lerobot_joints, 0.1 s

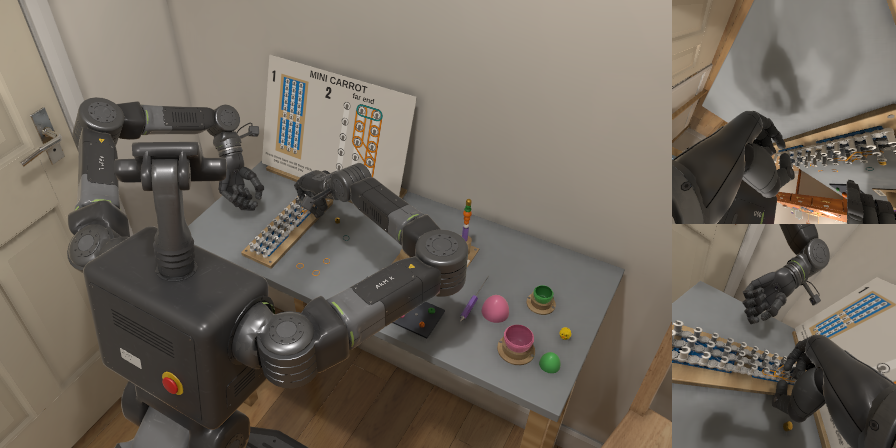R joints 100 26 -92 95 94 -37 -3, 529 72 57, 5 25 -97, 34 91 25, 7, tips 18 31 106, 18 63 108, 6 43 74, -10 40 66, -22 39 60. L joints -56 135 47 83 153 -81 107, 479 187 61, -25 -93 -28, 38 -36 85, 1, tips 18 -35 106, 18 -59 108, 6 -43 74, -10 -40 66, -22 -39 59. Torso joints 168. Base. Camera -419 -680 1132, 59 42 -69, 54 -84 -5
{"right_j1.pos": 99.9, "right_j2.pos": 26.2, "right_j3.pos": -91.8, "right_j4.pos": 94.5, "right_j5.pos": 93.8, "right_j6.pos": -36.5, "right_j7.pos": -3.4, "right_grip.pos": 7, "right_thumb_x.pos": 17.7, "right_thumb_y.pos": 31.4, "right_thumb_z.pos": 106.5, "right_index_x.pos": 17.9, "right_index_y.pos": 62.8, "right_index_z.pos": 107.6, "right_middle_x.pos": 6.3, "right_middle_y.pos": 43.3, "right_middle_z.pos": 74.4, "right_ring_x.pos": -9.7, "right_ring_y.pos": 40.3, "right_ring_z.pos": 65.8, "right_little_x.pos": -21.5, "right_little_y.pos": 39.2, "right_little_z.pos": 59.9, "left_j1.pos": -55.6, "left_j2.pos": 135.2, "left_j3.pos": 46.7, "left_j4.pos": 82.7, "left_j5.pos": 153.5, "left_j6.pos": -81.2, "left_j7.pos": 107.0, "left_grip.pos": 1, "left_thumb_x.pos": 17.7, "left_thumb_y.pos": -35.2, "left_thumb_z.pos": 106.1, "left_index_x.pos": 18.4, "left_index_y.pos": -59.2, "left_index_z.pos": 108.1, "left_middle_x.pos": 6.4, "left_middle_y.pos": -43.2, "left_middle_z.pos": 73.9, "left_ring_x.pos": -9.9, "left_ring_y.pos": -39.9, "left_ring_z.pos": 65.8, "left_little_x.pos": -21.5, "left_little_y.pos": -39.2, "left_little_z.pos": 59.3, "t1.pos": 167.5, "forward.pos": 0.0, "left.pos": 0.0, "turn_left.pos": 0.0}

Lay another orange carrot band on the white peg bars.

{"right_j1.pos": 105.8, "right_j2.pos": 27.2, "right_j3.pos": -97.5, "right_j4.pos": 101.0, "right_j5.pos": 80.7, "right_j6.pos": -37.3, "right_j7.pos": 20.8, "right_grip.pos": 7, "right_thumb_x.pos": 17.5, "right_thumb_y.pos": 31.3, "right_thumb_z.pos": 106.8, "right_index_x.pos": 17.8, "right_index_y.pos": 62.8, "right_index_z.pos": 107.5, "right_middle_x.pos": 6.3, "right_middle_y.pos": 43.3, "right_middle_z.pos": 74.6, "right_ring_x.pos": -9.8, "right_ring_y.pos": 40.7, "right_ring_z.pos": 65.6, "right_little_x.pos": -21.3, "right_little_y.pos": 39.2, "right_little_z.pos": 60.0, "left_j1.pos": -55.4, "left_j2.pos": 135.1, "left_j3.pos": 46.7, "left_j4.pos": 82.8, "left_j5.pos": 153.4, "left_j6.pos": -81.2, "left_j7.pos": 107.1, "left_grip.pos": 1, "left_thumb_x.pos": 17.8, "left_thumb_y.pos": -35.2, "left_thumb_z.pos": 106.1, "left_index_x.pos": 18.8, "left_index_y.pos": -59.0, "left_index_z.pos": 107.5, "left_middle_x.pos": 6.4, "left_middle_y.pos": -43.9, "left_middle_z.pos": 73.3, "left_ring_x.pos": -9.9, "left_ring_y.pos": -39.8, "left_ring_z.pos": 65.8, "left_little_x.pos": -20.9, "left_little_y.pos": -39.5, "left_little_z.pos": 59.3, "t1.pos": 166.8, "forward.pos": 0.0, "left.pos": 0.0, "turn_left.pos": 0.0}
